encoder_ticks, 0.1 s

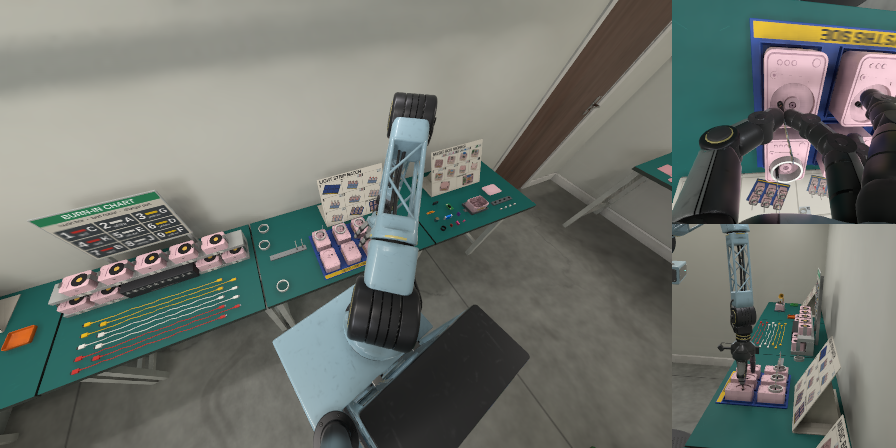R joints 47 62 -1 108 25 15 -150, 455 -407 902, 2 10 -99, 21 97 11, 0, tips 0 -11 175, 30 94 176, 0 8 177, -30 94 177. Torso joints 791. Camera 1 160 1934, 50 -34 -80, -57 -82 0
2585,2758,2035,3275,2333,2214,341,0,0,-11,175,30,94,176,0,8,177,-30,94,177,791

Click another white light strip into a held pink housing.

2588,2765,2037,3270,2332,2210,341,0,0,-4,171,30,94,176,0,-6,171,-30,94,177,791
